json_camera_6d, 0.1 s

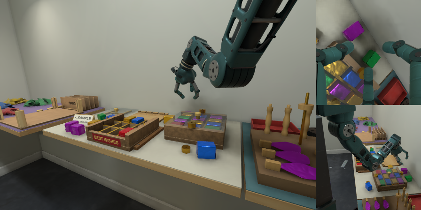R 164 -57 754, 31 71 63, 95 -28 -15, 55, tips 0 -36 153, 31 18 152, -31 18 153. Base. Camera 261, -4 -98 -21
{"arm": {"position": [0.164, -0.057, 0.754], "rotation": [-0.075, -0.645, 0.760, 0.948, -0.284, -0.148], "gripper": 0.055, "thumb": [0.000, -0.036, 0.153], "index": [0.031, 0.018, 0.152], "middle": [-0.031, 0.018, 0.153]}, "base": [0.000, 0.000, 0.000]}

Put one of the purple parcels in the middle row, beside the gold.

{"arm": {"position": [0.164, -0.054, 0.781], "rotation": [-0.075, -0.646, 0.760, 0.948, -0.283, -0.147], "gripper": 0.055, "thumb": [0.000, -0.036, 0.153], "index": [0.032, 0.018, 0.152], "middle": [-0.032, 0.018, 0.152]}, "base": [0.000, 0.000, 0.000]}
